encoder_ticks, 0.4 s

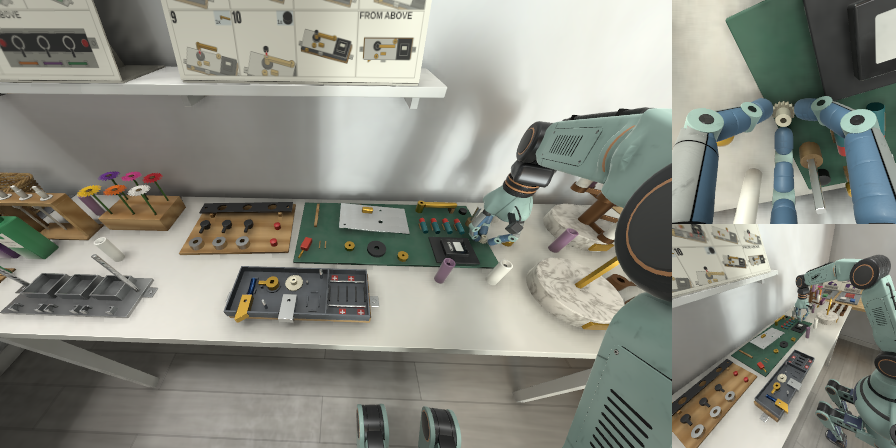R joints 19 16 82 5 68 -61, 514 -160 26, 0 0 -100, 76 65 0, 23, tips 0 -20 146, 17 10 146, -17 9 146. Torso joints 22. Base. Head 3 45. Camera 104 214 468, 70 3 -71, 5 -100 0
2265,2231,2984,2103,2827,1354,23,0,-20,146,17,10,146,-17,9,146,22,0,0,2048,2078,2564

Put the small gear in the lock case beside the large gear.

2266,2231,2984,2103,2827,1354,0,0,-11,147,10,5,147,-10,6,146,22,0,0,2048,2078,2564
